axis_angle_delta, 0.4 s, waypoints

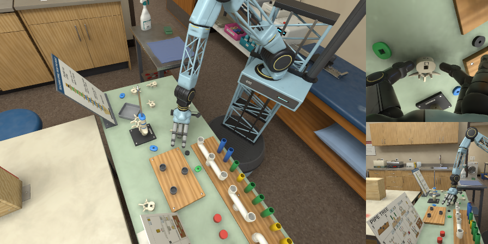R 553 -236 23, 12 8 -99, 84 53 15, 59, tips 0 -42 166, 30 124 157, 0 40 168, -30 124 157. Base. Camera 1106 129 934, -53 -34 -78, -62 78 8

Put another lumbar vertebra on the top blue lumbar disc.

position: 0.0 0.0 -0.8; rotation: -0.84 -0.51 -0.17 0.1; gripper: 4.9; thumb: 0.0 0.5 -0.7; index: 0.0 0.0 0.0; middle: 0.0 -0.5 -0.8; ring: 0.0 0.0 0.0
